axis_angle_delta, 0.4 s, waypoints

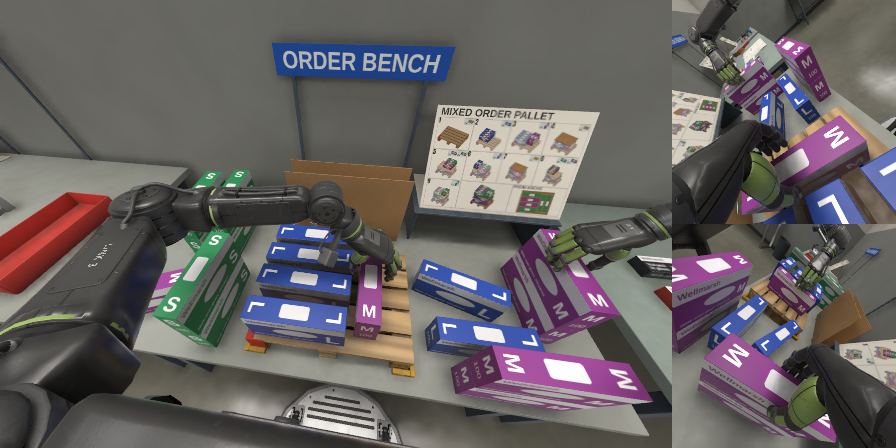R 462 -501 197, 0 -1 -100, 0 100 -1, 47, tips 15 15 124, 21 77 126, 4 78 125, -12 77 122, -28 76 109. L 388 -36 185, 0 0 -100, 1 100 0, 61, tips 15 -9 124, 21 -84 126, 4 -85 126, -12 -85 122, -27 -85 110. Base. Camera 102 8 653, 67 10 -73, 14 -99 0

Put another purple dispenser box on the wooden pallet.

right position: -0.5 3.0 3.3; rotation: -0.06 -0.04 -1.00 0.6; gripper: 3.2; thumb: 0.2 3.6 -1.0; index: -0.1 -2.1 -0.5; middle: 0.0 -1.1 -0.3; ring: 0.0 -0.5 -0.1; little: 0.0 -0.4 0.0
left position: 0.1 6.7 4.4; rotation: 0.01 0.00 1.00 12.0; gripper: 6.8; thumb: 0.0 0.3 0.0; index: 0.0 -0.3 0.0; middle: 0.0 -0.3 0.0; ring: 0.0 -0.3 0.0; little: -0.1 -0.5 -0.1
base: 0.0 0.0 0.0
